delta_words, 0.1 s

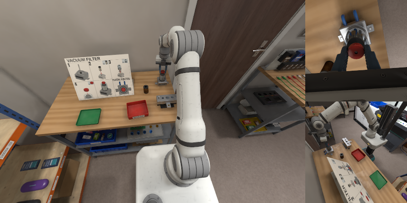R 81 529 711, 1 100 0, 99 -1 -14, 32. Camera 657, 0 79 61, 100 0 0

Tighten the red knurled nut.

R right 0 tipaway 0 close 11
